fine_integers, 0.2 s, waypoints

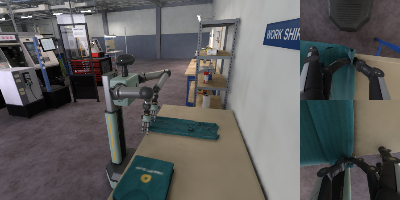R 307 -147 20, 1 -4 -100, -3 -100 4, 0, tips 0 -11 143, 23 78 145, 0 6 144, -23 78 145. L 313 94 20, 0 -11 -99, 2 99 -11, 0, tips 0 13 143, 23 -86 142, 0 -4 141, -23 -78 145. Base. Camera 722 -1385 822, -27 89 -36, 96 28 -3
30713,-14713,2048,31049,-421,126,0,0,-1134,14336,2303,7761,14524,0,601,14433,-2303,7786,14499,31279,9429,1966,361,31364,-1712,0,0,1295,14250,2303,-8609,14191,0,-441,14098,-2303,-7753,14495,0,0,0

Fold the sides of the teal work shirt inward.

30270,-14800,1980,31043,-399,90,0,0,1494,12751,2303,7758,14523,0,-3111,11659,-2303,7773,14503,30788,9390,1907,370,31379,-1706,0,0,-1201,12844,2303,-8874,14004,0,2656,11990,-2303,-7820,14477,4,-9,-3
